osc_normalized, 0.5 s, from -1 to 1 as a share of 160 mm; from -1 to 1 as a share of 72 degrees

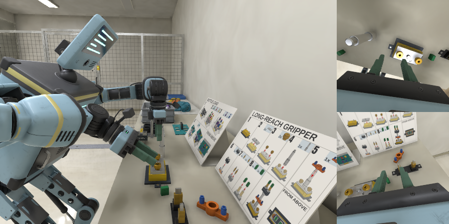R 544 -257 160, 82 7 -57, 8 -100 -1, 36. L 529 -5 145, 0 0 -100, 27 -96 0, 47. Base. Camera 632 -780 407, -8 98 -20, 100 8 1

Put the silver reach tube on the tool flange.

[0.000, 0.000, 0.000, 0.000, 0.000, 0.000, 0.34, -0.002, 0.076, 0.050, 0.001, -0.001, 0.271, 0.09, 0.000, 0.000, 0.000]
